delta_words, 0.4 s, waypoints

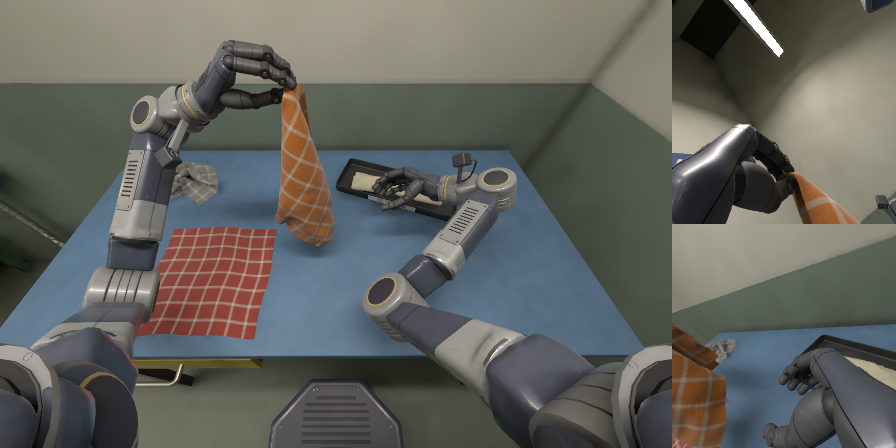R 113 450 434, -83 53 -16, -19 0 98, 50, tips 15 14 124, 21 79 125, 4 80 125, -12 81 122, -28 82 109. L -75 178 400, 97 21 12, -22 96 15, 0, tips 15 -42 123, 20 -56 125, 4 -54 125, -12 -50 122, -28 -51 109. Base. Head 0 52. Camera 1462, 0 79 61, 100 0 0

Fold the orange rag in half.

R up 1 near 1 tipaway 0 open 1t500500500i500500500m500500500r500500500l500500500 L right 1 up 2 near 6 tipaway 16 cw 2 tipleft 2t501489495i500509497m500503499r500499500l500499500 B499500500
